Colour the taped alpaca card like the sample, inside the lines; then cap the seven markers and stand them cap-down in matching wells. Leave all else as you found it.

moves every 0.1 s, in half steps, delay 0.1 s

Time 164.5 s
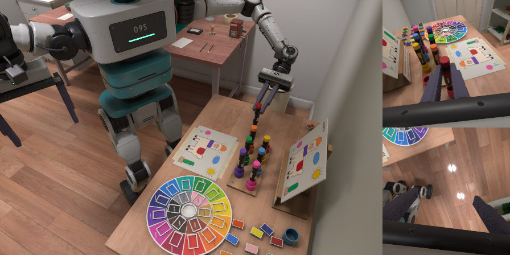C544 R406606356500600500419500441128e339549389 L561652426448550430420500560019e562588533

hold
hold
L500510500500502500500
L500520500501502501500
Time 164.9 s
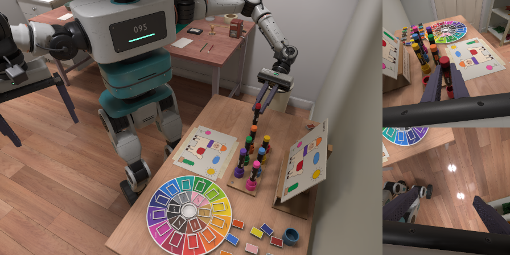C544 R406606356500600500419500441128e339549389 L560652426448550431420500560019e562588533

L500528497
L501530499
L501530501501500499500
L501526501503500497500
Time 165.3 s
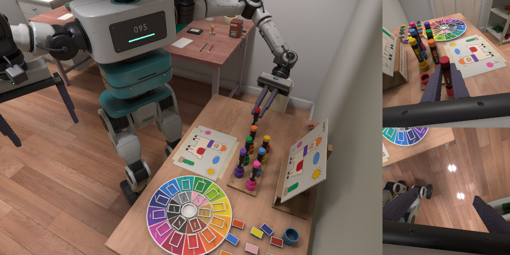C544 R406606356500600500419500441128e339549389 L560658425447550431421499561019e563590530

L500526500503500497500
L500534503
L500540503504498496500
L501540504509500495500
